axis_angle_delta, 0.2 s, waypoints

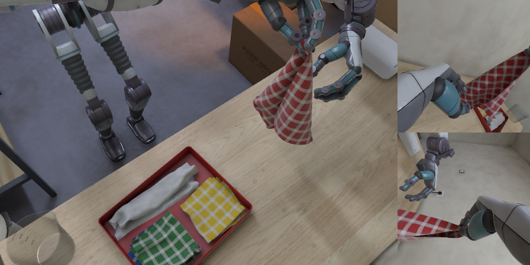R 792 215 1297, 89 -17 -43, 29 93 24, 0, tips 21 55 153, 31 67 156, 3 59 154. L 790 335 1078, -13 -90 -41, -99 14 0, 27, tips 21 -34 153, 30 -82 155, 6 -81 155. Base. Camera 1067 -233 1790, -41 29 -87, 58 81 0

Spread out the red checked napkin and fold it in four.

right position: 0.0 -0.1 0.0; rotation: -0.34 0.92 0.18 0.5; thumb: 0.5 3.4 -1.6; index: -0.3 -2.8 -1.3; middle: 0.3 -1.0 -0.6
left position: 0.0 -1.9 -0.1; rotation: 0.00 0.00 -1.00 8.0; gripper: 2.7; thumb: 0.0 0.0 0.0; index: -0.1 0.0 0.0; middle: 0.0 0.0 0.0
base: 0.0 0.0 0.0
